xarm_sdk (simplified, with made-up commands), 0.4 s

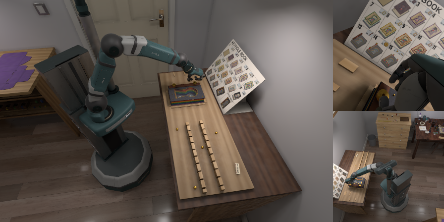R 363 538 100, -13 14 -98, 71 70 0, 18, tips 17 24 107, 17 70 107, 6 43 74. Base. Camera 755 -225 811, -41 48 -77, 78 63 -2
arm.set_servo_cartesian([363.2, 538.4, 100.0, 179.9, -10.8, 134.4])
arm.set_gripper_position(161)
arm.move_thumb(17.0, 23.6, 106.7)
arm.move_index(16.8, 70.5, 107.5)
arm.move_middle(6.3, 43.1, 73.8)
base.move(0.0, 0.0, 0.0)

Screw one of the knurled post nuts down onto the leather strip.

arm.set_servo_cartesian([363.2, 538.5, 101.8, 179.9, -10.7, 134.3])
arm.set_gripper_position(160)
arm.move_thumb(21.0, 25.6, 107.7)
arm.move_index(16.8, 73.4, 109.5)
arm.move_middle(6.3, 43.1, 75.3)
